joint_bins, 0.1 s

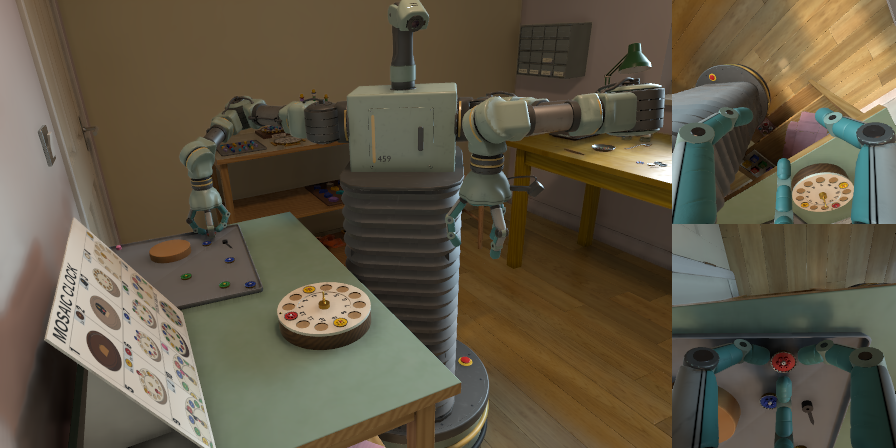R joints 87 125 -105 123 -124 89 62, 124 -569 807, 0 1 -100, -1 100 1, 35, tips 0 -25 133, 22 12 133, -22 13 133. L joints 104 45 -95 122 -114 108 68, 410 187 947, 0 0 -100, 90 44 0, 80, tips 0 48 147, 42 -24 147, -41 -24 146. Torso joints 295. Base. Camera 1308 112 1368, -89 -22 -39, -21 97 -6

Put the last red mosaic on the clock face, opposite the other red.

128 128 128 128 128 128 128 62 128 128 128 128 128 128 128 128 128 128 128 128 128 128 128 128 143 128 128 128 128 128 128 128 128 128 128 128 128 128
